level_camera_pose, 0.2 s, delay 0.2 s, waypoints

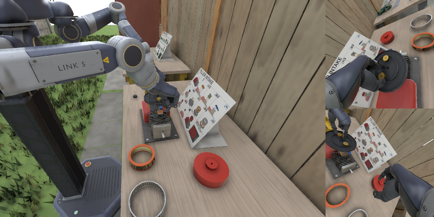R 1 285 407, 0 100 0, 80 0 60, 22, tips 14 21 125, 16 73 125, 7 43 74, -10 41 66, -22 39 60. L -31 384 742, 0 100 0, -77 0 64, 8, tips 15 -31 124, 16 -64 125, 7 -44 63, -10 -42 56, -22 -42 51. Base. Camera 606, 1 56 83, 100 -1 0
R500571352500600500580500560022t500500500i500500500m500500500r500500500l500500500 L492596436500600500423500564008t500500500i500500500m500500500r500500500l500500500 B500500500

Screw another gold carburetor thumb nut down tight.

R500571352500600500580500560023t499499500 L492596435500600500409500541015t500505500i500495500
